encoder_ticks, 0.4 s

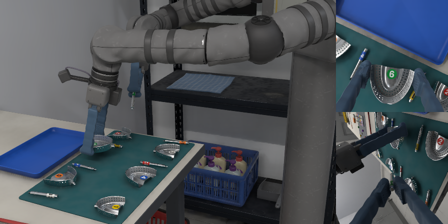R joints 56 51 -66 111 -113 41 -110, 580 -66 977, 43 75 -50, -25 -44 -86, 6. L joints 77 3 -77 45 -133 88 -20, 721 -5 887, 20 -17 -96, -57 -82 3, 73. Camera 958 945 1323, -40 -84 -36, -90 44 -3
2688,2628,1301,3313,762,2511,800,6,2926,2085,1169,2561,533,3050,1818,73

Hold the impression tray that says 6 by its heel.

2688,2628,1301,3314,761,2512,801,0,2932,2138,1213,2624,523,3208,2267,64
